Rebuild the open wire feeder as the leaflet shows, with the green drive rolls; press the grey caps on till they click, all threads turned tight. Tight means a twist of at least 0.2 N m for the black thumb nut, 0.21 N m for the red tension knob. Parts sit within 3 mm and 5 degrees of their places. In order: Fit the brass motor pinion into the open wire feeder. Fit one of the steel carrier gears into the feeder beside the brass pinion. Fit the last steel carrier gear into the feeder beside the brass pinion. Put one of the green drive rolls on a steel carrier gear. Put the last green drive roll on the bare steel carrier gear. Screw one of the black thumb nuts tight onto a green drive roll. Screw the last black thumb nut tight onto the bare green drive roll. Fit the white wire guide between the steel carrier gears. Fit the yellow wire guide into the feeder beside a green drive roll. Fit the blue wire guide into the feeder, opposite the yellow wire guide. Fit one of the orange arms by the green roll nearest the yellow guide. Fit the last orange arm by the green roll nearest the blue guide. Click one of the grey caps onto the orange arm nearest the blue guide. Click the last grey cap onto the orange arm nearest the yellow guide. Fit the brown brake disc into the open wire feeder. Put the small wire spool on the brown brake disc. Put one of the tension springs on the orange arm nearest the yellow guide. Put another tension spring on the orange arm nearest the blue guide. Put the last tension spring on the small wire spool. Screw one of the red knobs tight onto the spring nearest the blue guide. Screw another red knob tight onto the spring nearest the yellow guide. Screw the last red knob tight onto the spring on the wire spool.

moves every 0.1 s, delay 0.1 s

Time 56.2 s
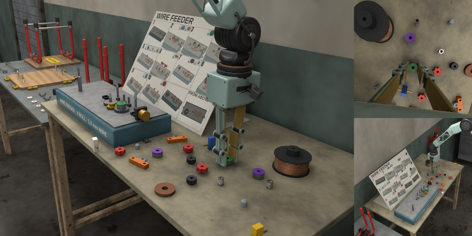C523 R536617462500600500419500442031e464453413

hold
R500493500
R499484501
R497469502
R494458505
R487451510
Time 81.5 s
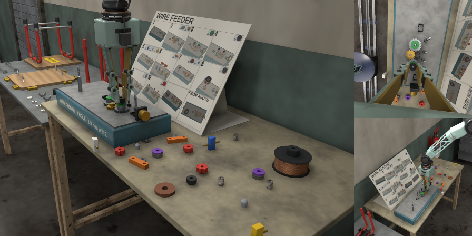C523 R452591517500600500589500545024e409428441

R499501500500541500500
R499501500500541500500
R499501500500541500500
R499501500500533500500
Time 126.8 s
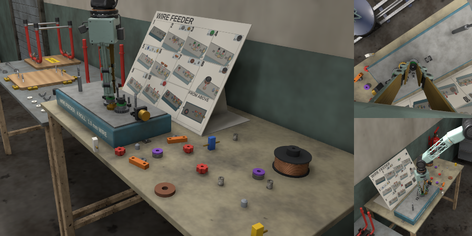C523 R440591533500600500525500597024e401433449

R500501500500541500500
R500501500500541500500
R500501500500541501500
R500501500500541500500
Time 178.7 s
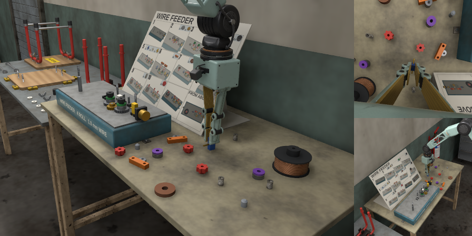C523 R526612484500600500450500587013e456454425

hold
R500493500
R500485500
R497470502500498500500
R492460505500496500500
R483454512499491501500
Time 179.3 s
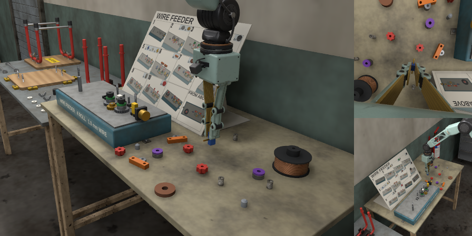C523 R526603485501600501449500586013e452446423

R475457518499487501500
R468466523499483501500
R464473526499481501500
R463483527499480501500
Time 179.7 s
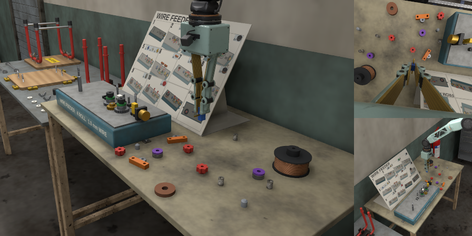C523 R514586492501600501432500574013e441436424

R463489527499480501500
R463492527500481501500
R463493527500481501500
R463493527501480502500
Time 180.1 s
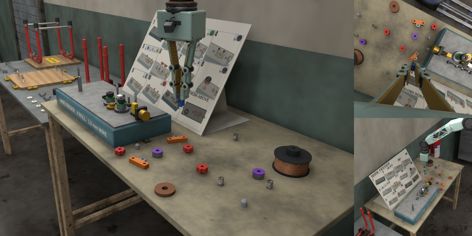C523 R498582503501600500414501551013e431432430

R464493527501480502500
R464492526500480501500
R463493527500481501500
R462493527500481501500
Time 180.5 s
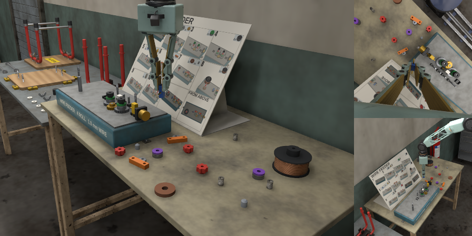C523 R483579514501600500403501524013e421430435

R463493527500481501500
R463492527501480501500
R464492527501480501500
R464492526501481501500
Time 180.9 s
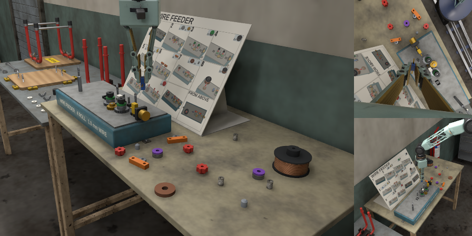C523 R467576525501600500400501495013e412429441

R463493527500481501500
R463493527500481501500
R463495527500480501500
R463499526501480501500
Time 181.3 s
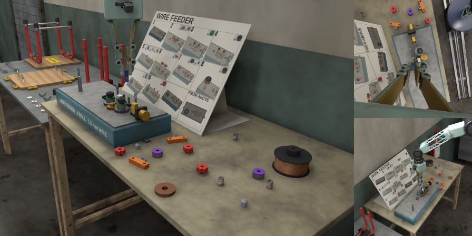C523 R451573536500600499406500467013e403430446

R464506526501481501500
R467519524501483501500
R472529520501486501500
R483533512501491500500
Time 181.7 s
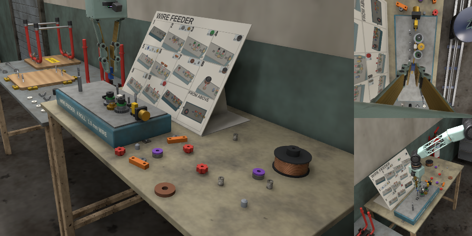C523 R436577546500600499418500443013e396435454

R493530506501496500500
R499523501
R500514500
R500505499
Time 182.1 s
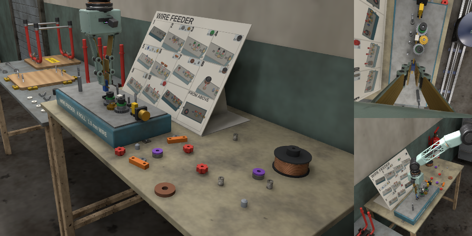C523 R433589549500600499422500438013e396440457

hold
hold
R500500500
hold
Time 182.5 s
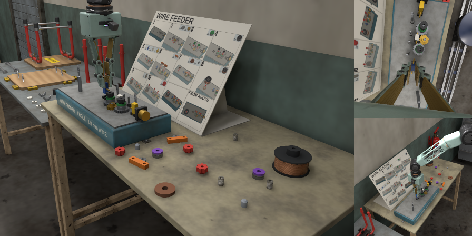C523 R433589549500600500421500438013e396440457

R500504500
R500507500
R500510500
R500510500
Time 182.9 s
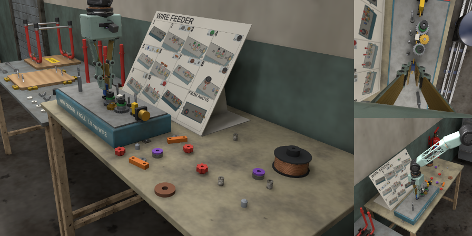C523 R433592549500600500421500438013e396441458

R500507500
R500505500
hold
hold
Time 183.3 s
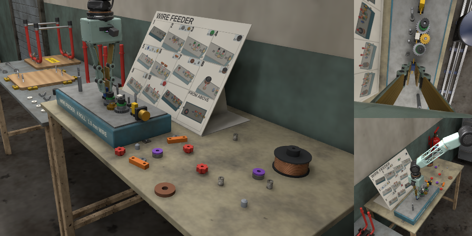C523 R433594549500600500421500438013e397442459

hold
R500500500500500500513
hold
hold
hold
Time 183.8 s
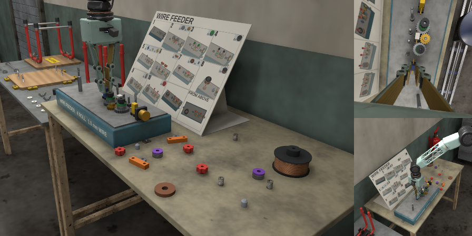C523 R433594549500600500421500438026e397442459

hold
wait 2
R500499500
R500498500
R500492500
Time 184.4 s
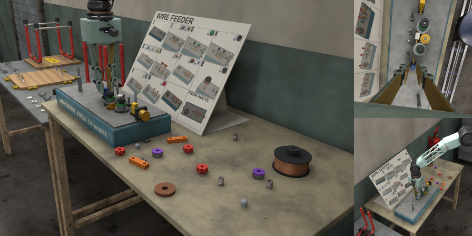C523 R433594549500600500421500438026e397442459

R501485498
R503472492500503500500
R506463485500507500500
R512464472500512500500
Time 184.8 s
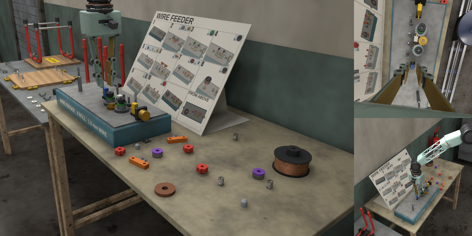C523 R434583546501600500419501442026e396435453

R517473461500516501500
R520488454499519501500
R520498453499520501540
R519506453499520501540
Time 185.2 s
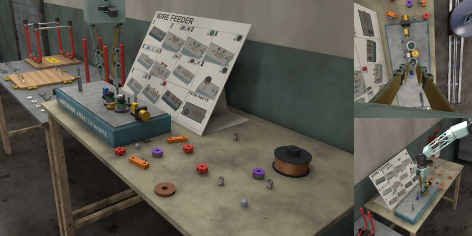C523 R442577528500600502406501465026e400423441

R520509452498520500540
R520509453498520500540
R519510453498520500540
R520510452498520500531
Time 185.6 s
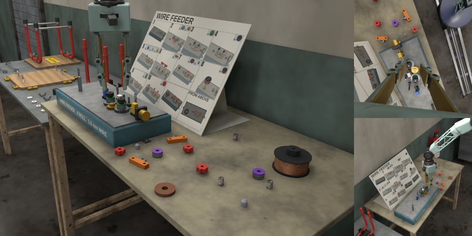C523 R451580508500600502400500494066e406417431

R520511453498519500500
R520511453498519500500
R519510452499520500500
R519510453499520500500
